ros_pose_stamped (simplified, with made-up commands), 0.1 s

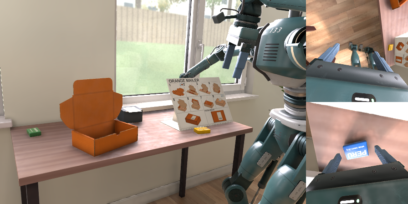R 335 -637 40, -8 7 -99, 59 81 0, 102. L 338 269 369, 14 -17 -98, -1 -99 17, 102. Base. Camera 569 985 410, 0 -98 -20, -100 0 4
right_pose: {position: {x: 0.3348, y: -0.6370, z: 0.0404}, orientation: {x: -0.309, y: -0.949, z: -0.018, w: 0.049}}
right_gripper: {position: 0.1021}
left_pose: {position: {x: 0.3380, y: 0.2688, z: 0.3690}, orientation: {x: 0.994, y: 0.002, z: 0.070, w: 0.085}}
left_gripper: {position: 0.1018}
base: {forward: 0.0000, left: 0.0000, turn_left: 0.000}

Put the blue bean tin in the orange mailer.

right_pose: {position: {x: 0.3335, y: -0.6364, z: 0.0214}, orientation: {x: -0.309, y: -0.950, z: -0.018, w: 0.048}}
left_pose: {position: {x: 0.3381, y: 0.2688, z: 0.3690}, orientation: {x: 0.994, y: 0.002, z: 0.070, w: 0.085}}
